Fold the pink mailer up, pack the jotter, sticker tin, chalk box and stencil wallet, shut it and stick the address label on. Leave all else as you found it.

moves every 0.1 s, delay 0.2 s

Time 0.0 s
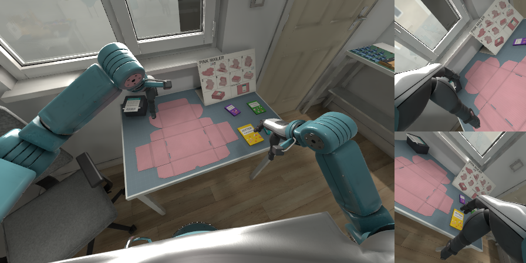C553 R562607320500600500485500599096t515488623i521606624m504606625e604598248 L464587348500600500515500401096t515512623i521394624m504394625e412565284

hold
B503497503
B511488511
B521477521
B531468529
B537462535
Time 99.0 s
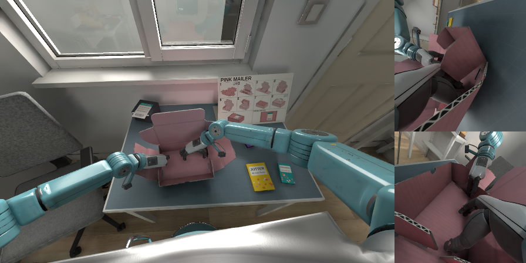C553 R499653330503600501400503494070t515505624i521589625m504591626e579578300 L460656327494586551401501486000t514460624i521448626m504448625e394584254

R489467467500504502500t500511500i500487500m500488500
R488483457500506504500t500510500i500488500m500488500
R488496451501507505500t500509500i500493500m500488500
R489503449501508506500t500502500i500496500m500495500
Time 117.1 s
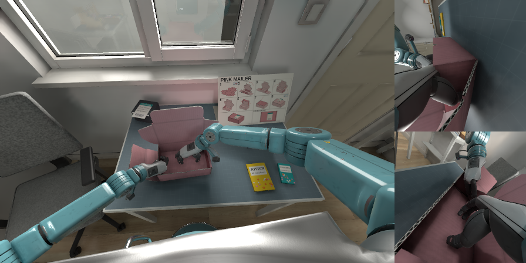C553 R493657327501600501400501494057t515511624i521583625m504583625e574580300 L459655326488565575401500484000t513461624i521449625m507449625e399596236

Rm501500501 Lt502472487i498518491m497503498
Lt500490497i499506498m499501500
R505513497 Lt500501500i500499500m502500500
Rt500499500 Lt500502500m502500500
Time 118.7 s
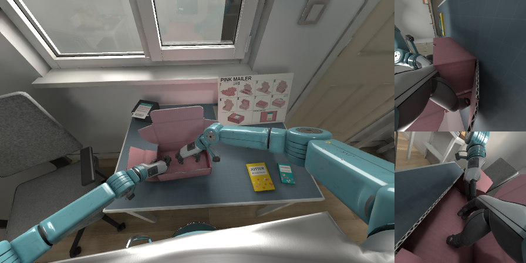C553 R493657327500600501400500494057t515511625i521583626m504583625e575580300 L459655326488564576401500485026t515474625i521433625m504433625e399596236

Rt500506499i500496499m500498499
Rt500501500i500500499m499500500 Lt501500500
Rt500499500m500501500
Ri501500501
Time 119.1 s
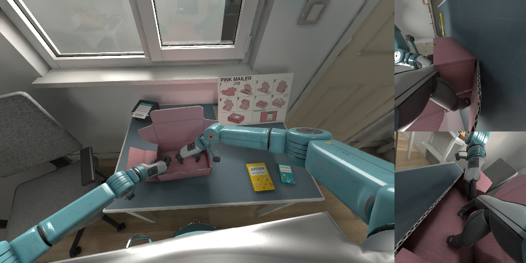C553 R494657326500600501400500494056t515511624i521583625m504583625e575580300 L459655326488564576401500485026t515474624i521433625m504433625e399596236

L499498500
Ri501500501 L499485500
Rm500500501 L500470501
Ri501500501 L500460501t499500500
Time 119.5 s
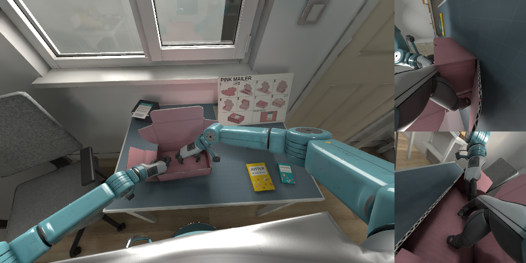C553 R494657327500600501400500494057t515511624i521583625m504583625e575580300 L459652326488564576401500485026t516474625i521433625m504433625e398595235

L499459501499500499500
L495464501496499497500
Rt500498501m500501501 L492471501493498494500
L489481500489497491500
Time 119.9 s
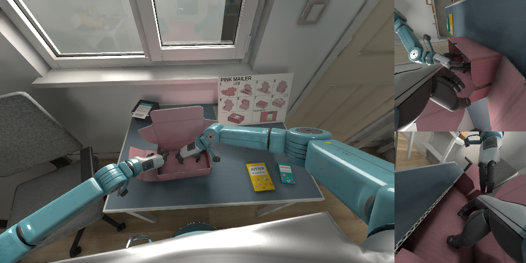C553 R493657327500600501400500494057t515511624i521583625m504583625e575580300 L458636326489566574401501484026t515474625i521433625m504433625e392589236

L486490500486497490500
L485494500485497489500
Rt500498500i501501501 L485495500485496489500
L484496499484496489500
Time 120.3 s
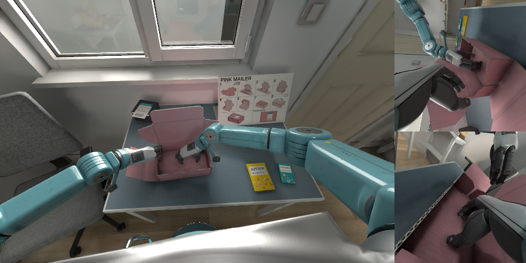C553 R494657327500600501400501494056t515511625i521582625m504583625e575580300 L453630325496580560403511479026t515474625i521433625m504433625e384580240

L484496499484496488500
Rm499501501 L484496500485496488500
L484496500485496488500
Rt500499499i501501500 L484497500484496489500
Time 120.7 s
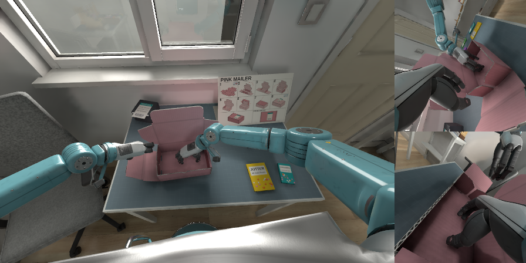C553 R494657327500600501400500494057t515510625i521583626m504583625e575580300 L447629323507591542407521469026t515474625i521433625m504433625e380571242

L484497499484496489500
L482498499486496488500
Rt500501500m499502501 L479499498488495486500
L473502497492493485500
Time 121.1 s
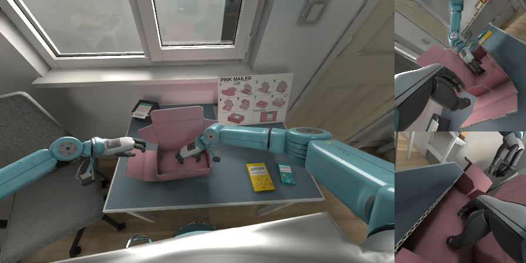C553 R493657327500600501400500494058t515510624i521583625m504583625e575580300 L440627322521595522414528458026t515474625i521433625m504433625e378569242

L468504497496491484500
L468509496498491484500
Ri502501500 L472516497498492484500
L483527499499495486500
